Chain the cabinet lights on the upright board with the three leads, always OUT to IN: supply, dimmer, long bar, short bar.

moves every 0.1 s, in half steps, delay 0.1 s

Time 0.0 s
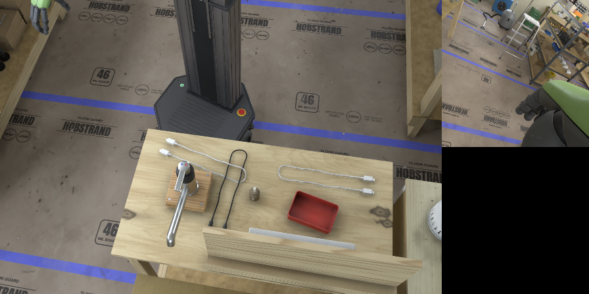C561 R353776525500600500449500414096t515488623i521606624m504606625r487607622e338663565

hold
Rm500498500
Ri498500500m500481499r500489501
Ri496500500m500456485r500458494
Ri495500500m502445462r502437467
Rm502458456r503449447
Ri498500500m502482469r502477457
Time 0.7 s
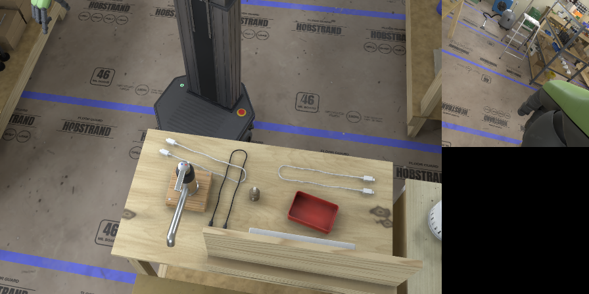C561 R353776525500600500449500414081t515488623i517606624m504562610r488563614e338663565

Rr501496479
Rm500499494r500499493
Rm500500495r500500495
B500500502
B500500508
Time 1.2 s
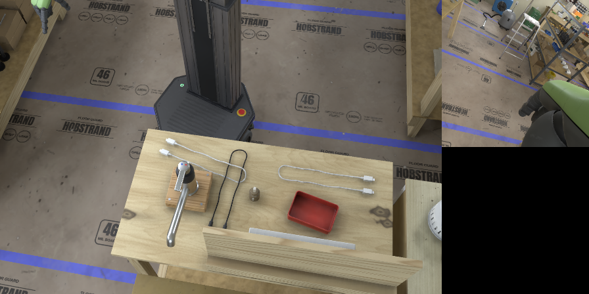C561 R353776525500600500450500414072t515488623i516605624m506544575r490540567e338663565

B500500517
B500500526
R501500496 B500500533
B500500541
B500500548
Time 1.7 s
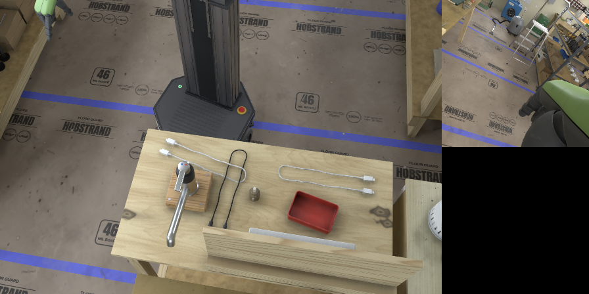C561 R358776516500600500457500410072t515488623i516605624m506544574r490540566e340663557

B500500555
B500500561
R502500499 B500500567
B500500572
B500500576
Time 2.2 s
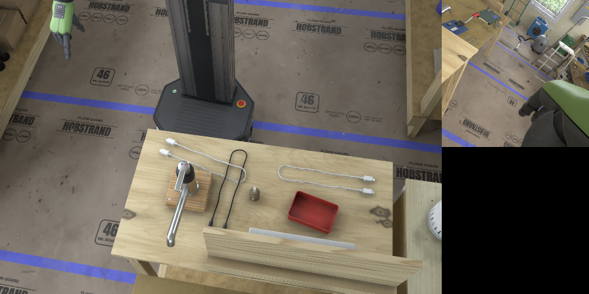C561 R375776496500600500478500403072t515488623i516605624m506544574r490540566e348663533

B500500579
R502498501 B500500582
B500500584
B500500586
B500500586
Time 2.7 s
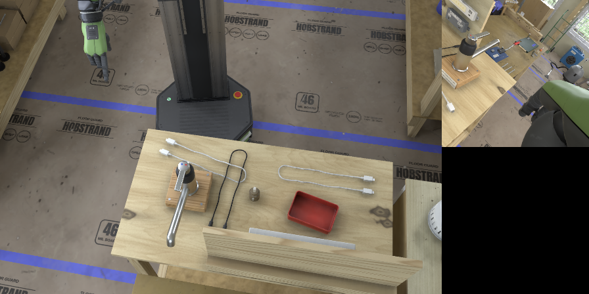C561 R405776476500600500507500400072t515488623i516605624m506544574r490540566e368662503

B500500585
B500500583
B500500582
B500500579
B500500575
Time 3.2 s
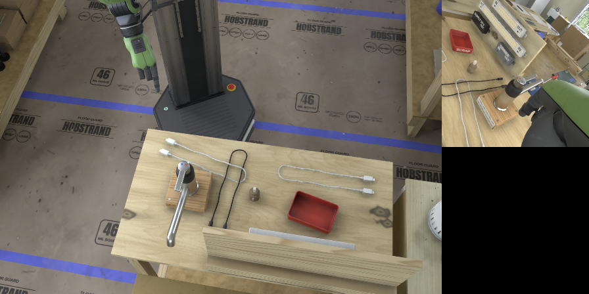C561 R437776465500600500534500406072t515488623i516605624m506544574r490540566e397662479

B500500570
B500500565
B500500559
R498500501 B500500552
B500500545
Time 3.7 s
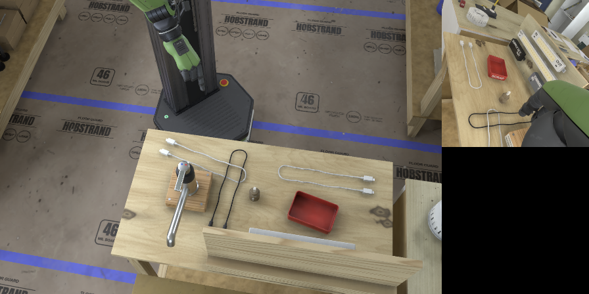C561 R469776464500600500558500419072t515488623i516605624m506544574r490540566e425662467

B500500538
B500500531
B500500522
B500500514
R498500499
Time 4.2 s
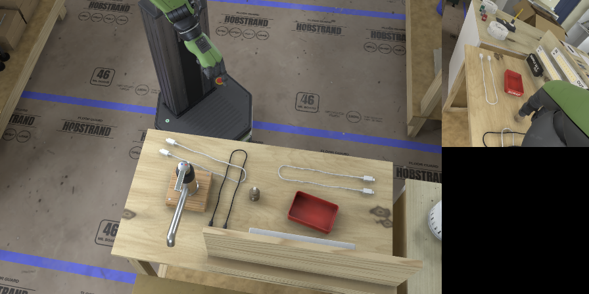C561 R483776466500600500568500426072t515488623i516605624m506544574r490540566e440663464

B507500505
B518500512
B531501522
B543501530
B553502536
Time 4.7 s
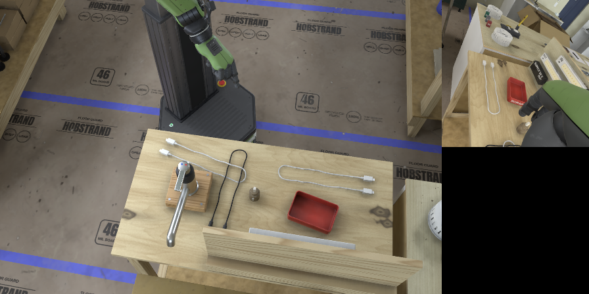C561 R493776462501600500571499430072t515488623i516605624m506544574r490540566e449663458

B560502541
B564503544
B566503545
R501498502 B564503544
B560502540
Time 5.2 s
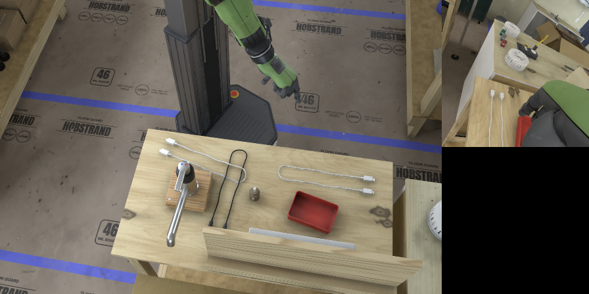C561 R533776448500600500580500440072t515488623i516605624m506544574r490540566e492663437

B554502536
R497498503 B545501531
B533501523
B520501514
R491496504
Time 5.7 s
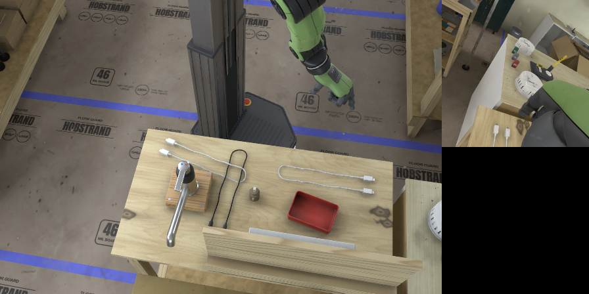C561 R571777439500600500587500451072t515488623i516605624m506544574r490540566e529663425

hold
hold
hold
hold
B500500500
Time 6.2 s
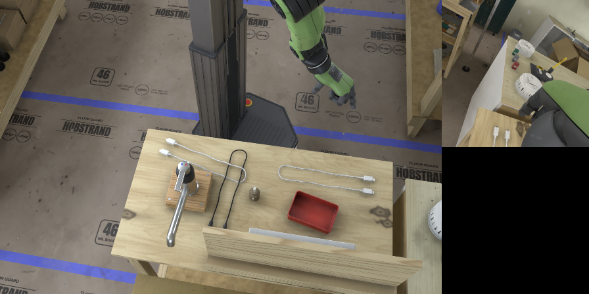C561 R570776440500600500588500452072t515488623i516605624m506544574r490540566e531663424

R502506501e500506500
R498518501e500520500
R498536501e502536501
R500546500e504544501
R502548501e504546501
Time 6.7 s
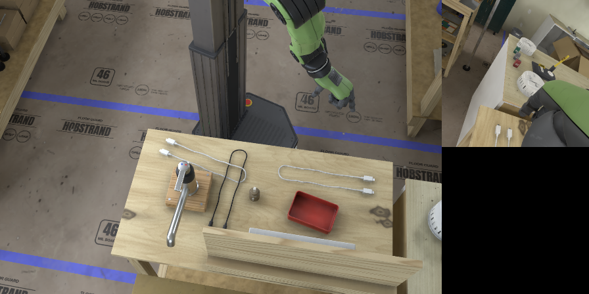C561 R570782440500600500588500452072t515488623i516605624m506544574r490540566e531667424

R502540501e498540499
R499522502e498524499
hold
hold
hold
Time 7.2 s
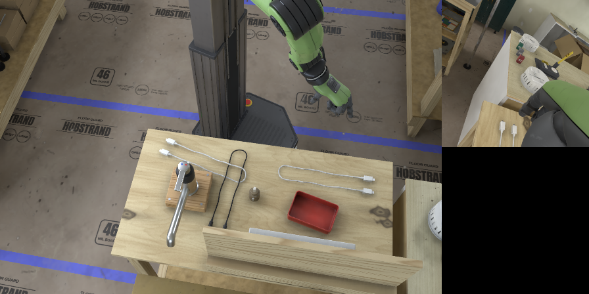C561 R571788440500600500588500452072t515488623i516605624m506544574r490540566e531675424

hold
R491502485501508496500t500505501i500496501
R477504469501516490500t500512501i500489501
R457508453500528485500t500512501i500489501
R440514445500538484500t500511499i499486495
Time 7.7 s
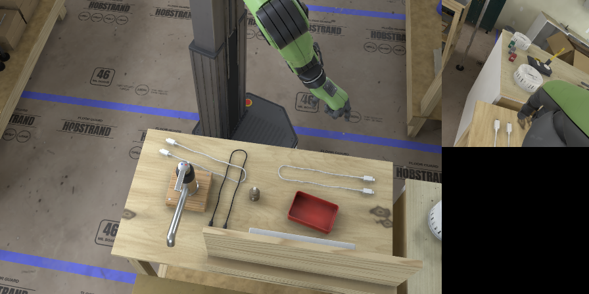C561 R568789436505600500583496445059t515496624i516597625m506544574r490540566e523678420

R430524450502542486500t500510493i500487488
R428530460501542488500t500513485i501486483
R427536464501546490500t500511484i501490487
R422542465503552490500t501510489i501490494
R421550462502558492500t501512495i501490499
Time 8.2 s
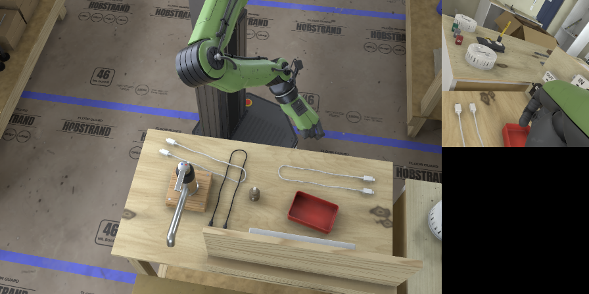C561 R552795424516599498559489420032t516513612i516577609m506544574r490540566e481704416

R422556459502562492500i500495500
R428560452504566493500t501503499i501495500
R436560446502566492500
R444556438500566492500t500499500
R450550431498566491500t500503500
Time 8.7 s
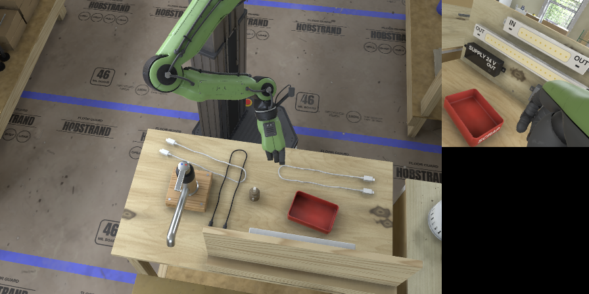C561 R531812411520597490500489401017t517523606i518567608m506544574r490540566e453737435

R451544427496566491500
R452540425495566488500t500501500i500499500
R453536427493566488500t500503498i500495498m500500499r500500498
R453532429492566490500t500502500i499500500m501500500r500500499
R453530436490566489500t500504499i500497499m500500499
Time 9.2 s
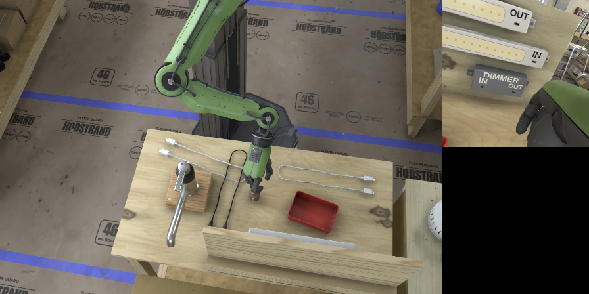C561 R520823393519595476447490416014t517526606i518565607m506544574r490540566e456757446

R453532444490566489500t501500501i500502501m500500501r500500501
R453532452490566489500
R453530459490566491500t500499501
R457528466490566491500
R463528478489566493500
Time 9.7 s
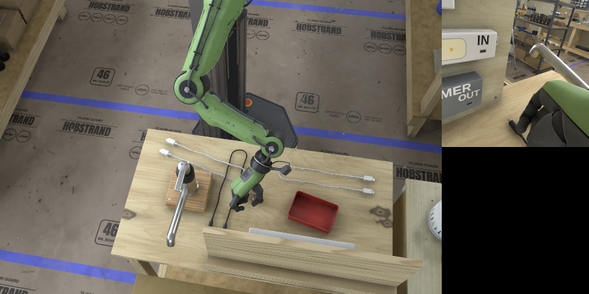C561 R506833378507591459406492468012t518528607i518566608m506544574r490540566e469768448

R467530491491566495500
R472532505491566495500
R480528511492556498500
R489520511496540501500
R495510509498522501500
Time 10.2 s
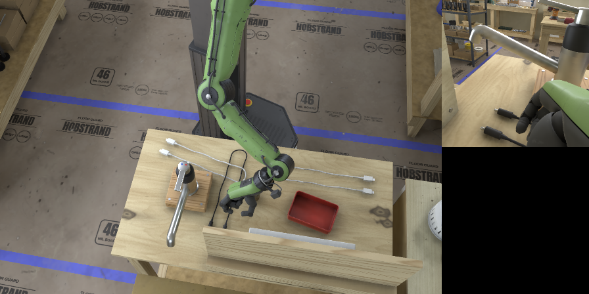C561 R499841377486588454403496523012t517528607i518566608m506544575r490540566e486775446

R498502506500508500500
hold
hold
R500500500500500500500
R495502495t500501500i500499500
R487506486498498499500
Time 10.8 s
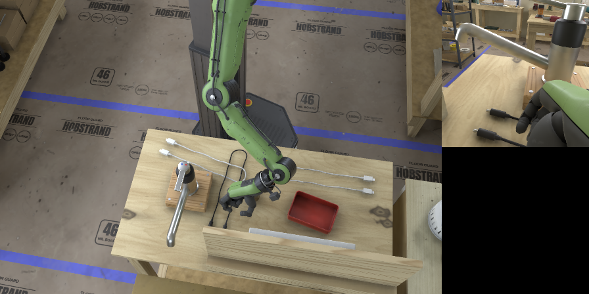C561 R498841378482587455404496529012t517528607i518566608m506544575r490540566e489775446

R478510475496494499500
R467514468494492498500
R464518465496492499500
R468524467499494498500
R478524475501496496500
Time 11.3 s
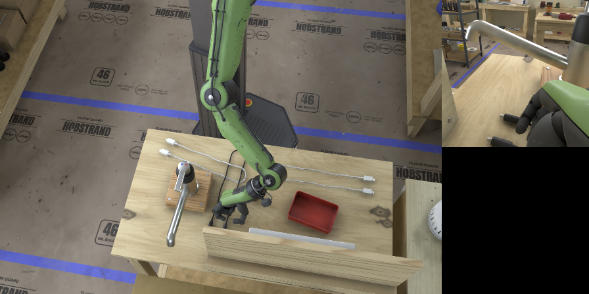C561 R492845371485586452403498525011t517529607i518565608m506544574r490540566e488774444

R489522489503498497500
R499514498
R504506499502500499500
R506502500
R508500500502500499500
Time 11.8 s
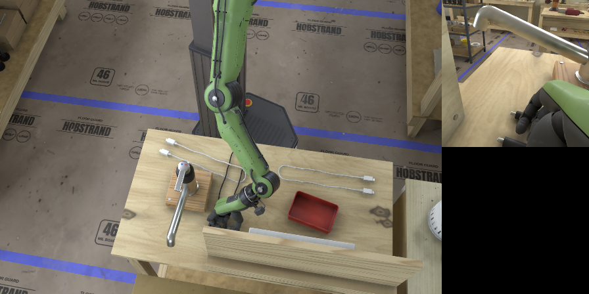C561 R489849368488588453403500523011t517529607i518565608m506544574r490540566e491773442

hold
hold
hold
R500500500
R500504500
R500506500502500499500
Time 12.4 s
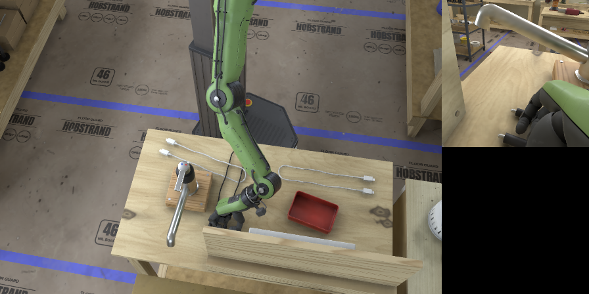C561 R490849368489588454403500523011t517529607i518565608m506544574r490540566e492773442

R500506500
R502506501
R502506501502500499500
R500506500
R500506500
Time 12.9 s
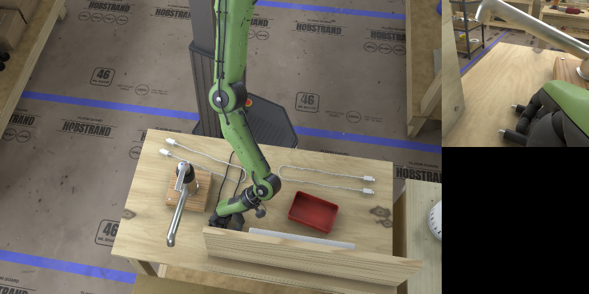C561 R490851368490589456403500523011t517529607i518565608m506544574r490540566e494773442

R499508502502498499500
R499510502
R500500500500500500500
hold
Ri499500500
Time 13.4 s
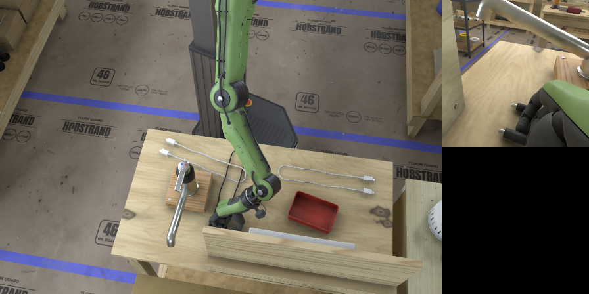C561 R490852368490589456403500523010t518529606i518565608m506544574r490540566e495773441

hold
hold
Rt500499500
hold
R498502501
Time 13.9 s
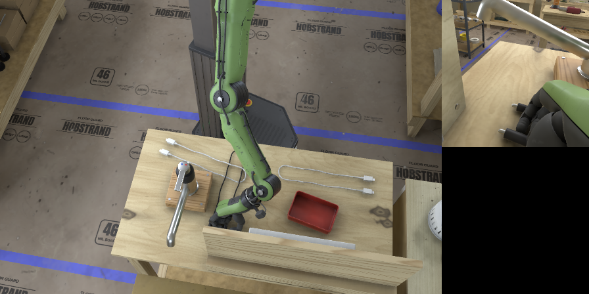C561 R490852368490589456403500523010t518529606i517565608m506544574r490540566e495773441

R493506502
R493506504t500504500i501496500
R493506502502500501500
Ri500496501
Rt499503501i500496501
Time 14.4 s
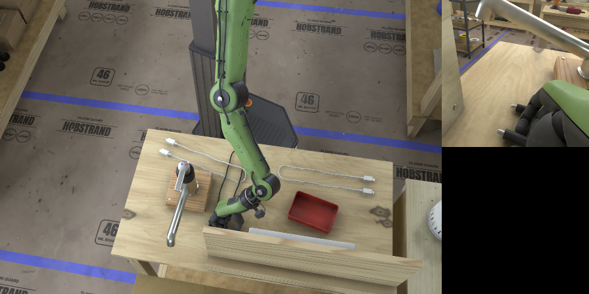C561 R490852368490589456403500523006t519531606i518562607m506543574r490540566e495773441

Ri500496501
R499506502t499503501i500496501
Rt499503500i500495500
Rt499499500i500499500
Rt499501499i500498499m500500499r500500499
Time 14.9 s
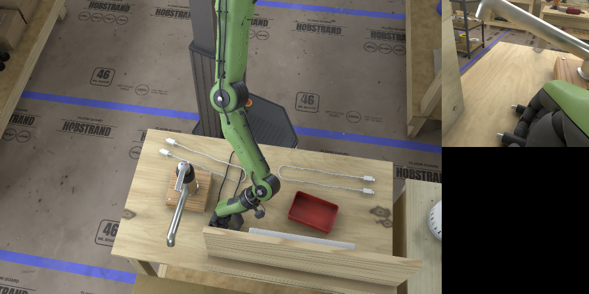C561 R490852368490589456403500523002t518534607i518558608m506543574r490540566e495773441

Rt499502498i500497498m500500497r500500497
Ri500498499
Rt499503499i500497499m500500497r500500497
Rm500500497r500500497
hold
Rm500500497r500500497
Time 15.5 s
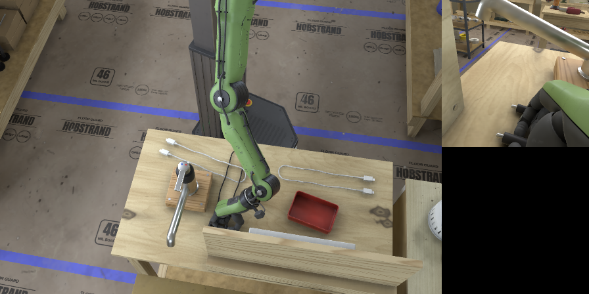C561 R490852368490589456403500523001t519534605i519557607m506544570r490540562e495773441

Rt500508497i501492497m500500497r500501498
Rt501515492i503486492
Rt502519489i504482489m500500497r500501498
Rt502519489r500501498
Rt502520489i504482489m500501498r500501498
Rm500501498r500501498
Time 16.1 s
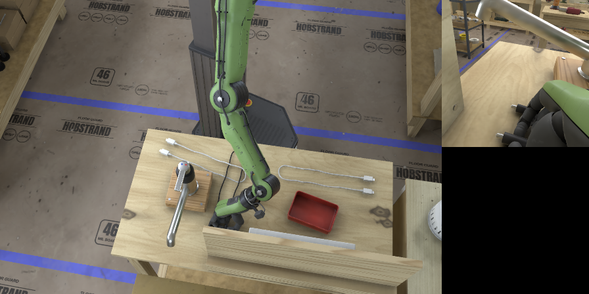C561 R489852368490589457403500523000t519535605i519556606m506544566r490541558e495773441

Rt502520488
R500490500499500502500
R501468498498500506500
R501438502493500512500t502517490i504483489m500501499r500501499
R504412518488498515500t501513493i503487492
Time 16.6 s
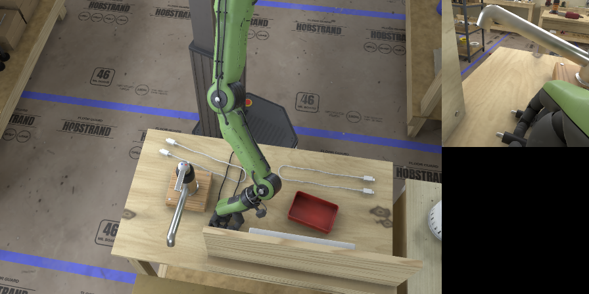C561 R490848368487589456403497523000t519536606i519556607m506545563r490542556e493773441

R507398535485494517500t500509495i502490494m500501498
R512396549486490515500t501511494i503488493m500500499
R520402557485480510500t501514493i503487492
R528406559486470507500t501516491i503485491m500499501
R537412564489460501500t502518489i504483489
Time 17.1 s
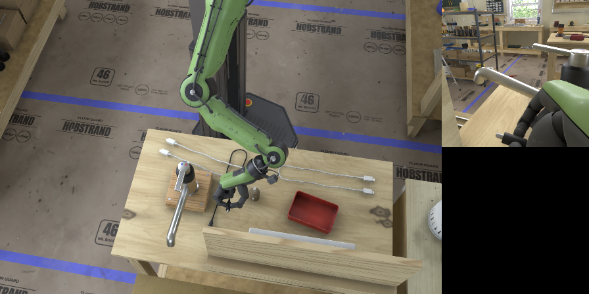C561 R493822378483580442402488513000t518535606i519556607m506546562r490543555e473768444

R546422568494452498500t502520488i504482487m500500501
R543442563499456498500
R533462548501468496500
R519480528501482498500
hold
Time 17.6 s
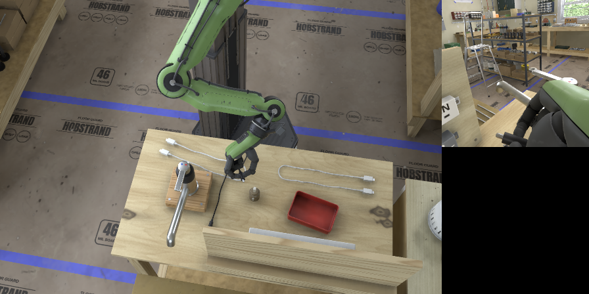C561 R503806393505578437403490479000t518536606i519556608m506545563r490543555e458756444

Rt502515491i503485490
R502500501t501511494i502489493m500500499
Rt501508496i502491495
R501500502500500500500 B504500502
B515500507
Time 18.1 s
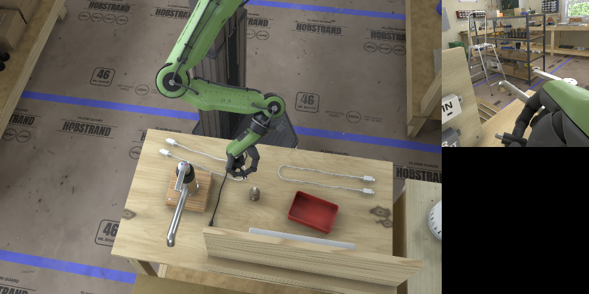C561 R504806393506578437403490478001t518535606i520556608m506545562r490543555e457756444

B529500514
B542501521
B552501526
R509500496 B560502528
B562502528
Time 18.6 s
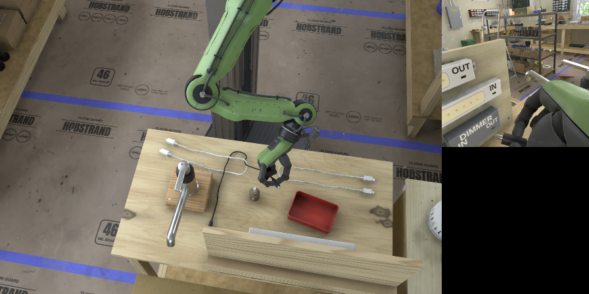C561 R531806384510578438405490472001t518535606i520556608m506545562r490543555e477756434

B560501528
B554501524
B545501522
B534501517
R493500504 B520500509
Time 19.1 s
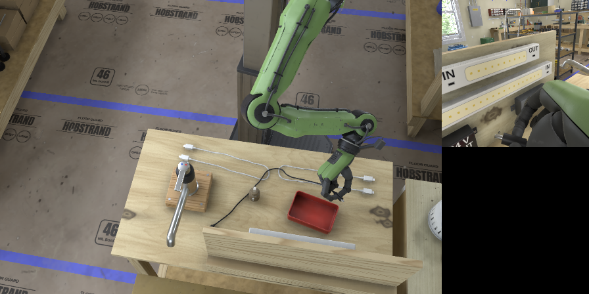C561 R572806374516578439408490463001t518535606i520556608m506545562r490543555e515756418

Rt502509495m500500501
R491498504
hold
hold
hold
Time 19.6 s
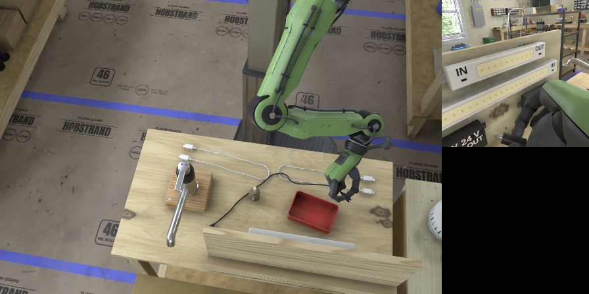C561 R575806374516578439408490462001t518535606i520556608m506545563r490543555e521756416

hold
R498504485498508499500
R494510467496516499500
R494522445496528499500
R494534430499538498500
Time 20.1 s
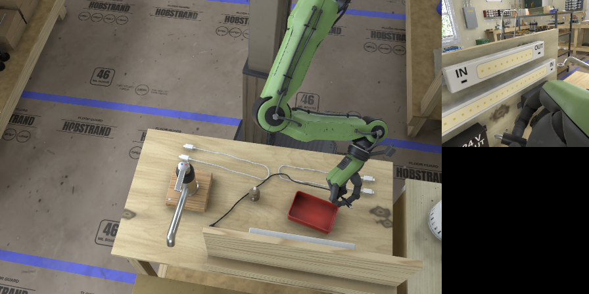C561 R575807369512577437405490470001t518535606i520556608m506545563r490543555e523757416

R493546432502542499500t503510495i500490494
R491556442507540498500t503513494i501488493
R492566459513538497500t503515492i502487492
R497574474519534499500t502517491i503486491
R506580493523530498500t502518489i504484489
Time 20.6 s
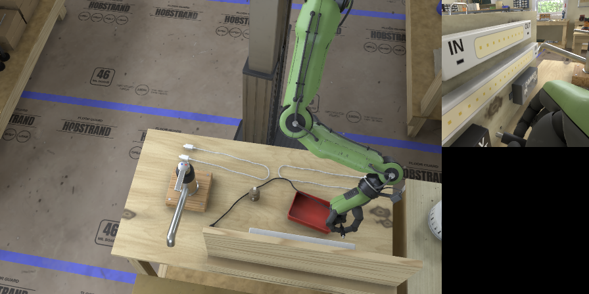C561 R572820355492580440400492501000t520535606i519556608m506545563r490543555e540768418

R513580506523526498500t502520487i504482487
R515560512519518497500t502519488
R511536513515510500500
R506518510t502518490i504483489
Rt502513493i503487492m500500499
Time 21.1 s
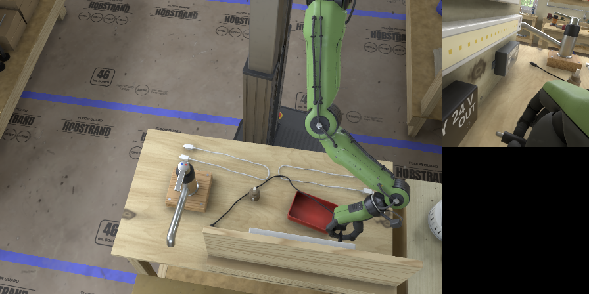C561 R575837356483589459402491520000t520536606i519556608m506545563r490543555e559773420

R500500500500500500500t501509496i502491495
Rt501508496i502492495
hold
Ri501491495
R494500482504496501500
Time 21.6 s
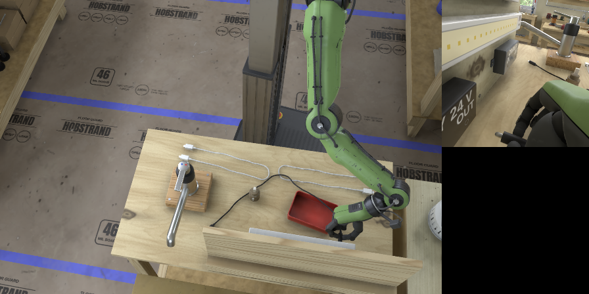C561 R575838357483590460402491520001t520535606i519557608m506545562r490543555e560773420

R483500456512490501500
R482500452512490501500
R488500466506494500500t501509495i502490494m500500501
R495500480502498499500t501512494i503488493
R497498487t501508496i502491495
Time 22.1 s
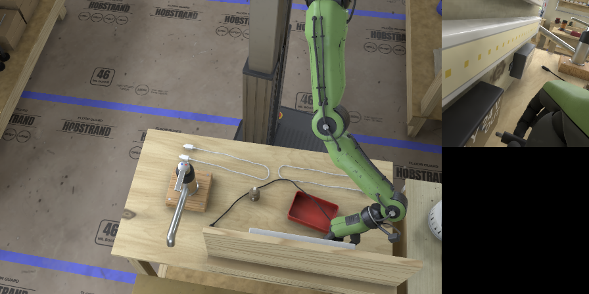C561 R572839349485592465402489514000t520535606i519556608m506545562r490543555e564770416

R500496492499500498500t500508496
R502496494
R500498494499502498500
R500500492499504498500t501510495i502489493
R500500492499504498500t501513494i502487492
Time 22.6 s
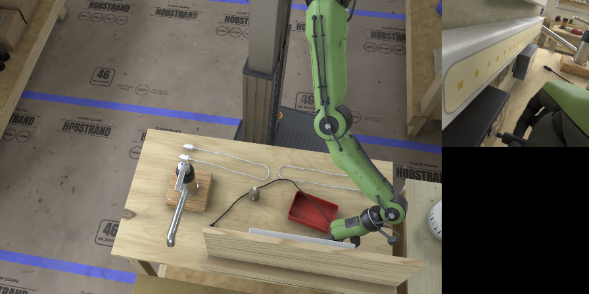C561 R571838346486593465402490515001t519535606i519557608m506545563r490543555e565769415

Rt502515492i502485490
Rt502516491i502483488
Rt503518489i503481486
Rt503519488
hold
